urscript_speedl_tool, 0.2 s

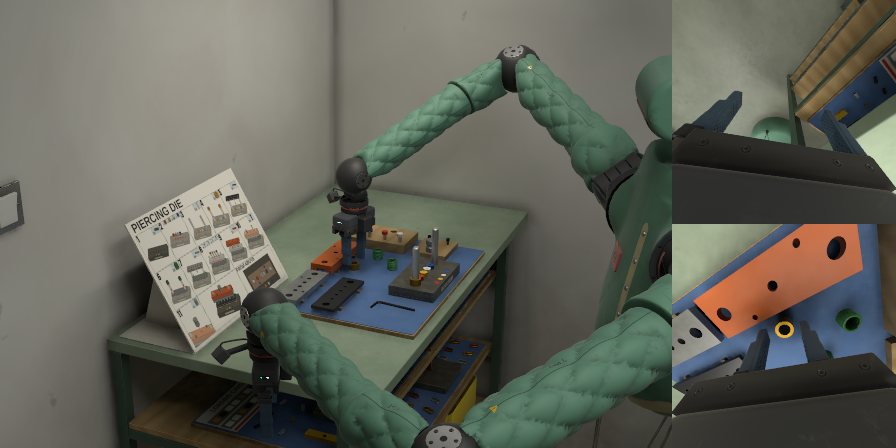R 40 916 2188, 0 100 0, 64 0 77, 43. L -129 963 1552, 0 100 0, 0 0 100, 110. Base. Camera 960, 0 35 94, 100 0 0

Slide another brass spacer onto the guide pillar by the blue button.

speedl(in_tool([0.000, 0.000, 0.039, 0.00, 0.00, 0.00]), a=5) # right
rq_move(156) # right
speedl(in_tool([0.000, 0.000, 0.000, 0.00, 0.00, 0.00]), a=5) # left
rq_move(0) # left
set_base([0.000, 0.000, 0.00])
